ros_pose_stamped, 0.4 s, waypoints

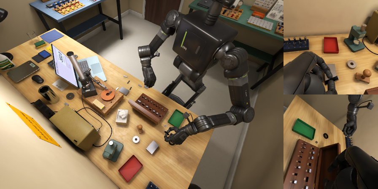R 352 -33 989, 20 0 -98, 6 100 1, 7, tips 15 31 124, 16 62 125, 6 43 74, -10 40 66, -22 39 60. L 448 279 921, 15 -61 -78, -92 -38 12, 0, tips 17 -35 106, 19 -55 108, 7 -45 62, -10 -42 56, -22 -42 51. Base. Camera 731 359 1712, -35 -41 -84, -81 59 4
right_pose: {position: {x: 0.3521, y: -0.0335, z: 0.9895}, orientation: {x: 0.032, y: 0.994, z: 0.001, w: 0.100}}
right_gripper: {position: 0.0067}
right_thumb: {thumb_x: 0.0153, thumb_y: 0.0311, thumb_z: 0.1239}
right_index: {index_x: 0.0157, index_y: 0.0622, index_z: 0.1249}
right_middle: {middle_x: 0.0058, middle_y: 0.0434, middle_z: 0.0743}
right_ring: {ring_x: -0.0099, ring_y: 0.0404, ring_z: 0.0662}
right_little: {little_x: -0.0217, little_y: 0.0388, little_z: 0.0595}
left_pose: {position: {x: 0.4477, y: 0.2787, z: 0.9206}, orientation: {x: 0.796, y: -0.507, z: 0.238, w: 0.229}}
left_gripper: {position: 0.0000}
left_thumb: {thumb_x: 0.0173, thumb_y: -0.0354, thumb_z: 0.1063}
left_index: {index_x: 0.0186, index_y: -0.0550, index_z: 0.1085}
left_middle: {middle_x: 0.0066, middle_y: -0.0446, middle_z: 0.0624}
left_ring: {ring_x: -0.0100, ring_y: -0.0425, ring_z: 0.0561}
left_little: {little_x: -0.0220, little_y: -0.0419, little_z: 0.0507}
base: {forward: 0.0000, left: 0.0000, turn_left: 0.000}

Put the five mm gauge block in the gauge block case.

right_pose: {position: {x: 0.3375, y: -0.0013, z: 0.9969}, orientation: {x: -0.082, y: 0.992, z: 0.018, w: 0.090}}
right_gripper: {position: 0.0069}
right_thumb: {thumb_x: 0.0154, thumb_y: 0.0311, thumb_z: 0.1239}
right_index: {index_x: 0.0154, index_y: 0.0628, index_z: 0.1250}
right_middle: {middle_x: 0.0057, middle_y: 0.0432, middle_z: 0.0742}
right_little: {little_x: -0.0215, little_y: 0.0388, little_z: 0.0595}
left_pose: {position: {x: 0.3767, y: 0.2003, z: 0.9502}, orientation: {x: 0.754, y: -0.450, z: 0.332, w: 0.344}}
left_thumb: {thumb_x: 0.0178, thumb_y: -0.0421, thumb_z: 0.1029}
left_index: {index_x: 0.0195, index_y: -0.0494, index_z: 0.1052}
left_middle: {middle_x: 0.0066, middle_y: -0.0447, middle_z: 0.0623}
left_ring: {ring_x: -0.0101, ring_y: -0.0427, ring_z: 0.0560}
left_little: {little_x: -0.0216, little_y: -0.0419, little_z: 0.0506}
base: {forward: -0.0001, left: -0.0001, turn_left: 0.000}
